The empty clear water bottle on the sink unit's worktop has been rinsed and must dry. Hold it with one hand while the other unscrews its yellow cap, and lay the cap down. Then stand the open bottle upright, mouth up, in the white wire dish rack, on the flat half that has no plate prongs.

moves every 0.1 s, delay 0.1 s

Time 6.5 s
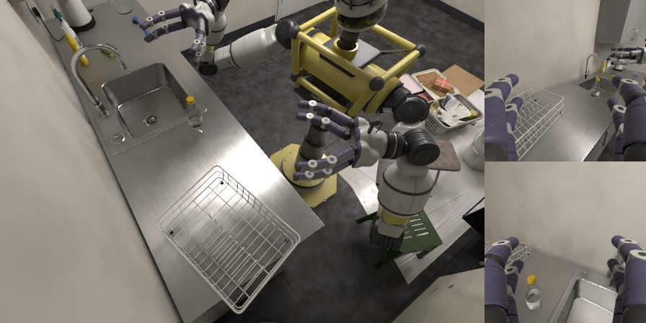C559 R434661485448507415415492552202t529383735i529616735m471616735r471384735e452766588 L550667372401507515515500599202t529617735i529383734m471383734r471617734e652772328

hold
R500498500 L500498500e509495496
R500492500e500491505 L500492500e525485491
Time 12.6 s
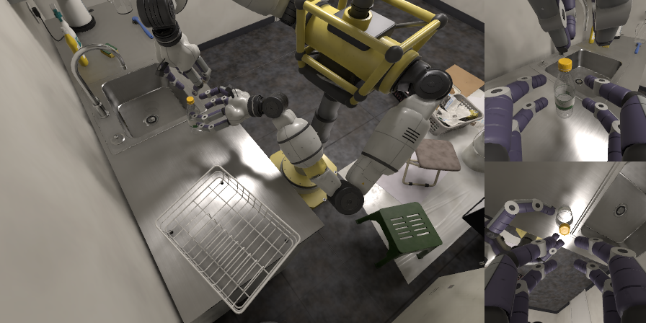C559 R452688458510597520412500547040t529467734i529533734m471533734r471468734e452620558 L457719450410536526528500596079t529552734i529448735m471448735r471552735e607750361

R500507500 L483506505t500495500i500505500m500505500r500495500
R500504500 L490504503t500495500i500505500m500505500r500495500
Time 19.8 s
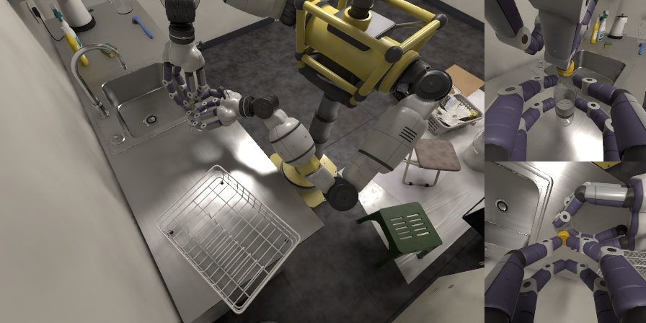C559 R446696445489598481584500446006t530482734i529514735m471509733r471491732e444637576 L451721451410536526527500596028t530526733i529473733m471466733r471534734e604750363

Rt500532484
R498501499500501501500t500527487i500461478m500467481r500533481
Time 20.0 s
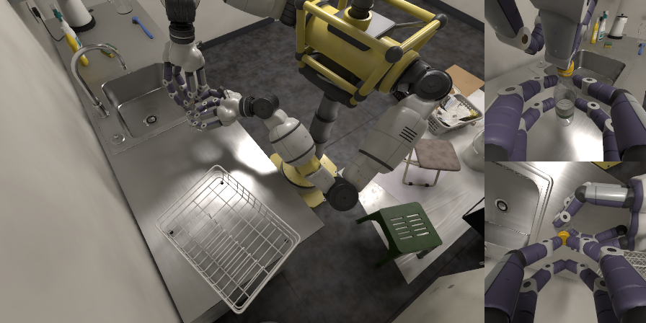C559 R446696445489598481584500446006t530482734i529514735m471509733r471491732e444637576 L451721451410536526527500596028t530526733i529473733m471466733r471534734e604750363

R498501499500502501500t500509495i500485491m500491493r500510493
R497501501500512501500t500490500i500511499m500517501r500484501
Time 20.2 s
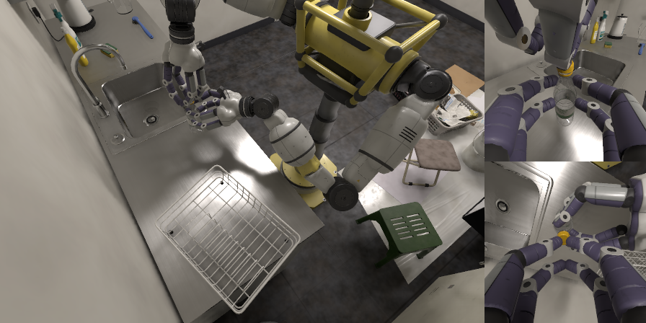C559 R446696445488598482584500445006t530482734i529514735m471510732r471490732e444637576 L451721451410536526527500596028t530526733i529473733m471466733r471534734e604750363

R495502503499528501500t500484501i500519500m500524502r500476502e503490496
R494502506499540501500t500481502i500522501e505485492
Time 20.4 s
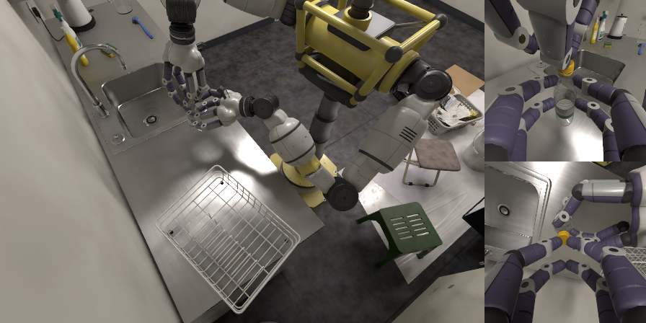C559 R445696446485598484572500431022t530475733i529522733m471522733r471479733e445636575 L452721451410536526528500596028t530526733i529473733m471466733r471534734e604750363

R495502508500545501500t500486501i500513501e506484488
R496503509500547500500t500497500i500504500e506485484
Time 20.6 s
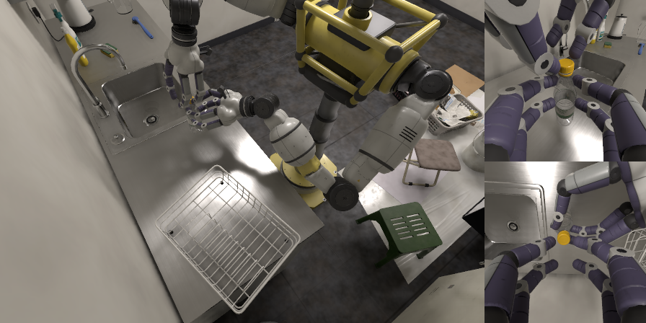C559 R444696448480597489545500411045t530464735i529534734m471532734r471467734e446632573 L452720451410536526528500596028t530526733i529473733m471466733r471534734e604750363

R497504509501548500500t500502500e506486482
R498503509501545500500t500504500i500499500e506487482
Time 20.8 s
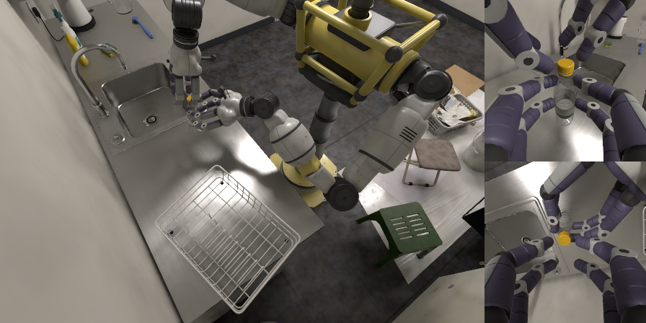C559 R443697450478597495520499402046t530463734i529535734m471533734r471467734e447631571 L452721451410536526527500596028t530526733i529473733m471466733r471534734e604751363

R500502507501535500500e505491485
R500501505500524500500e503494490
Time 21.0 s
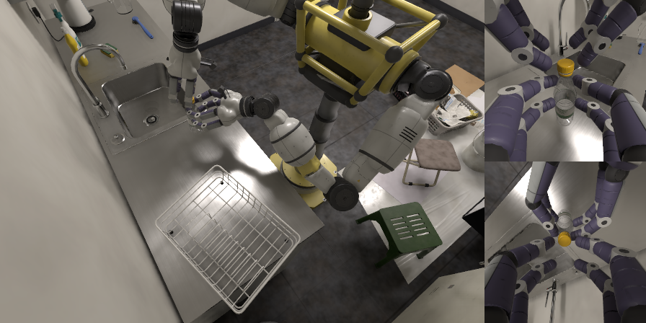C559 R443698452478598504483500402043t530466734i529534734m471533734r471466734e448627566 L452721451410536526527500596028t530526733i529473733m471466733r471534734e604751363

R500501503500511500500
hold
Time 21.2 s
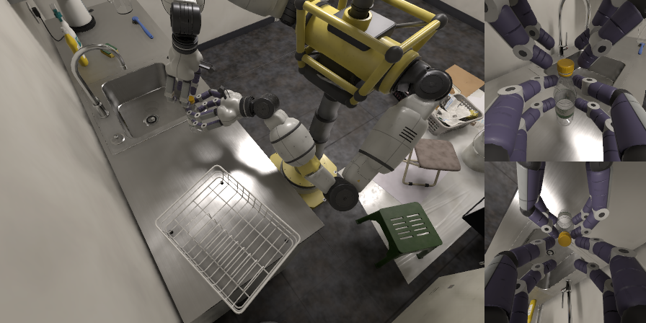C559 R443698453479598505473500404042t530466734i529534734m471533734r471466734e448627566 L452721451410536526528500596028t530526733i529473733m471466733r471534734e604751363

hold
hold
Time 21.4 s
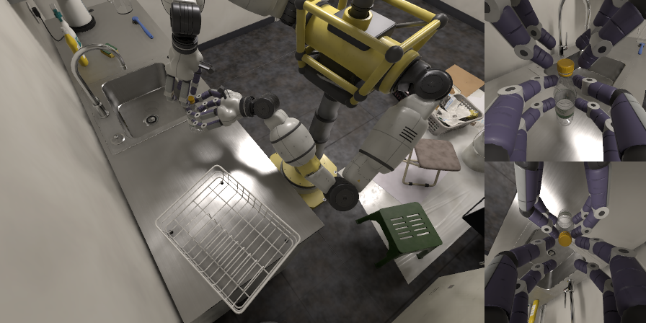C559 R443698453479598506473500404042t530466734i529534734m471533734r471466734e448627565 L452721451410536526528500596028t530526733i529473733m471466733r471534734e604751363

R501502499t500509500i500491500m500491500r500509500 Lt499481493i501529488m501527491r501472490
R502504499t500512500i500489500m500489500r500511500 Lt499484494i501525490m501523493r501476492
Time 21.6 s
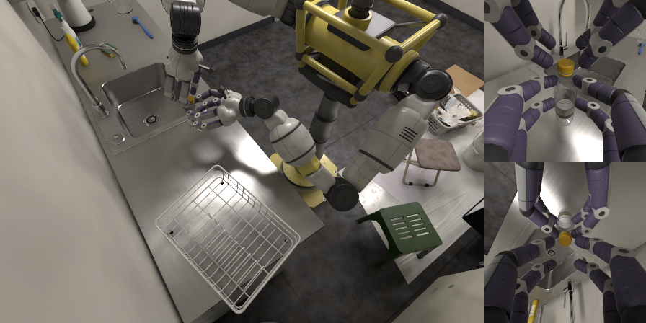C559 R443698453479598506473500404038t530468735i529532734m471532734r471468734e448627565 L452721451410536526528500596028t530526733i529473733m471466733r471534734e604751363

R501504499t500511500i500489500m500488500r500511500 Lt499486495i501522492m501520494r501479493
Rt500500499i500499499m500499499r500501499 Lt499487495i501520492m501518494r501482494
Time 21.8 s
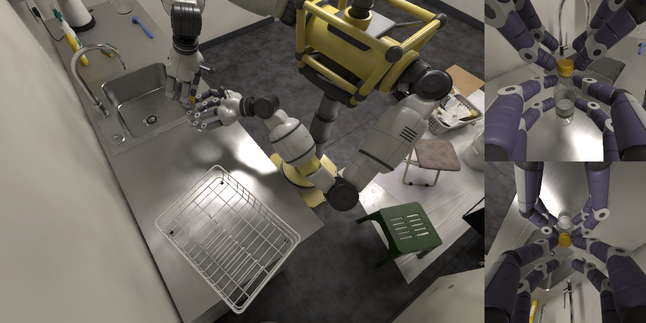C559 R443699453479598506473500404027t530474735i529527735m471525734r471475734e448627565 L452721451410536526527500596028t530526733i529473733m471465734r471534734e604751363

R500502500500499500500t500504497i500493496m500496497r500504497 Lt499488496i501519493m501517495r501483495
R500502499500497501500t500509495i500487494m500491495r500509495 Lt499489496i501518493m501516495r501484495
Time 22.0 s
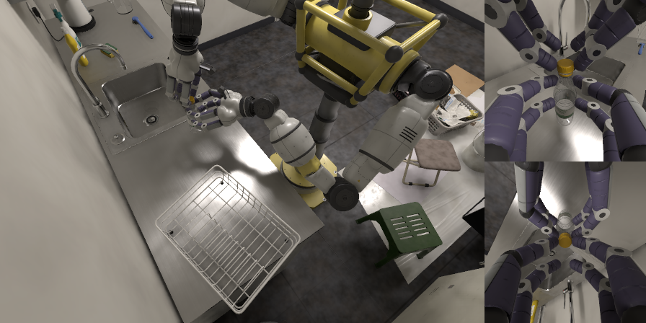C559 R443699453479598506474500403028t530473734i529527734m471523733r471477733e448627565 L452721451410536526528500596029t530527734i529473733m471465734r471535734e604751363

R499501498500492501500t500511496i500485495m500488495r500512495 Li501517494m501515495r501485495
R500500497500486500500t500512496i500485495m500491497r500510497 Lt500490496i501517494m501515496r501485496
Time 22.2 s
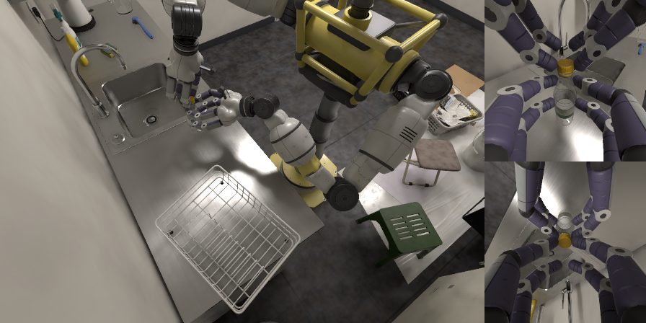C559 R443699453478597505477500403026t530474734i529526733m471517731r471482730e448627565 L452721451410536526527500596029t529527734i529472734m471465734r471535734e604751363

R500500495500474500500r500505499 Li501516494m501514496r501486496
R500500493500464500500i500485495e496509514 Li501516494m501514496r501486496
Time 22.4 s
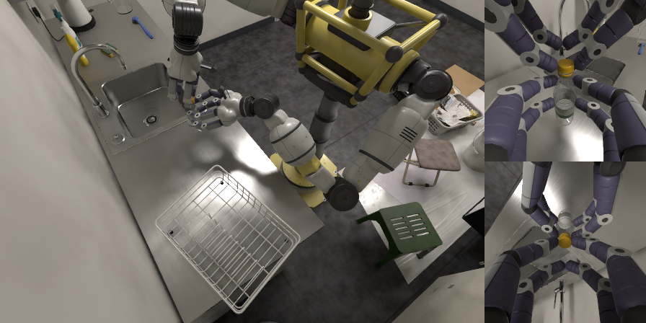C559 R443699451478597501496500400026t530475734i529526733m471512729r471488729e447629567 L452721451410536526527500596029t530527734i529472734m471465734r471535734e604751363

R501500492500457500500e495511517
R503500492499454499500e494514519 Li501516495m501514496r501486496
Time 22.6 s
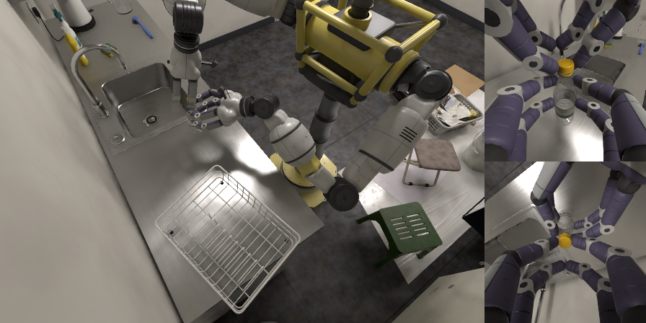C559 R443699450478597495527501404026t530475734i529526733m471512729r471488729e446631570 L452721451410536526527500596030t530527734i529472733m471465734r471535734e604751363

R504501492499453499500e494516518 Li501516494m501514496r501486495
R505501493499453500500e494517516 Li501516495m501514496r501486496
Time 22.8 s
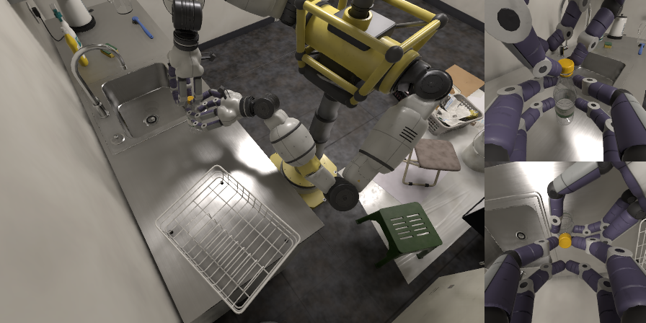C559 R444699448482598488558501418026t530475734i529526733m471512729r471488729e445634574 L452721451410536526527500596030t530527733i529472734m471464734r471535734e604751363

R507500493499453500500e494518514 Li501516495m501514496r501486496
R507500495499454499500e495517511
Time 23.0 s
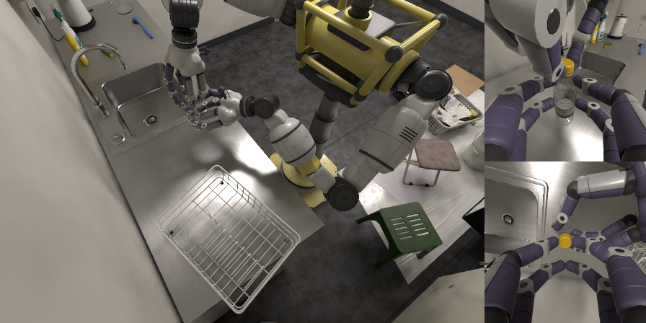C559 R446699446487598482583501444026t530475734i529526733m471512729r471488729e444638576 L452720451410536525527500596030t530527733i529472734m471465734r471535734e604751363

R508501496499455499500e495518507
R508500498499456499500e496515504
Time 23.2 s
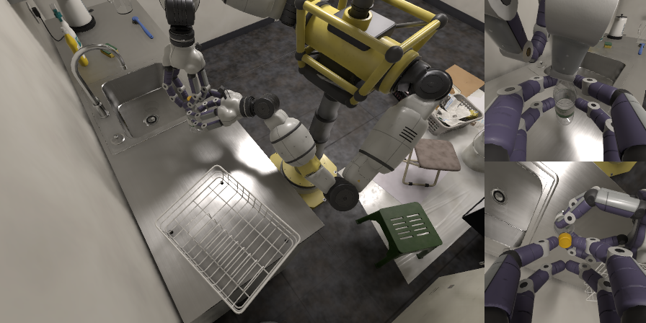C559 R447699445492598480594500466026t530475734i529526733m471512729r471488729e444639577 L452721451410536526527500596030t530527733i529472734m471465734r471535734e604751363

R509500499500455500500e496514500
R508501501500456500500e496514497 Li501516494m501513496r501486496
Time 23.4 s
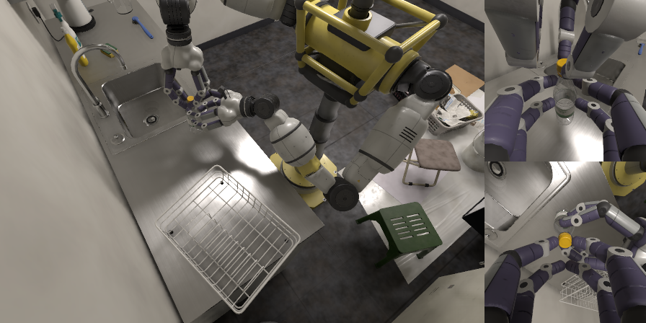C559 R449699445500598478600500498026t530475734i529526734m471512729r471488729e443643578 L452721451410535526527500596030t530527733i529472734m471465734r471535734e604751363

R509501501500455499500e496514493 Li501516494m501513496r501486496
R508500503500456499500e497512490 Li501516494m501513496r501486496
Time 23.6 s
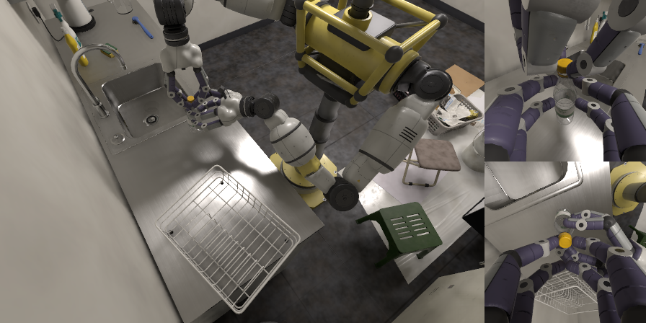C559 R452699445508598480592500540026t530475734i529526734m471512729r471488729e442647576 L452720451410535526527500596030t530527733i529472733m471465734r471535734e604751363

R507499504500459499500e498509488 Li501516495m501513496r501486496
R505495504500466500500e499505488 Li501516495m501513496r501486496
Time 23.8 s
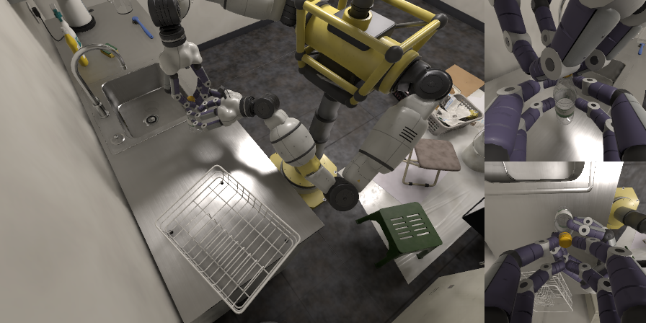C559 R453698446513597482580500560026t530475734i529526734m471512729r471488729e441648575 L452721451410535526527500596030t530527733i529472733m471465734r471535734e604751363

R503492503500477500500e500500489 Li501516495m501513496r501486496
R502490501501488500500 Lt499490497i501516495m501513496r501487496
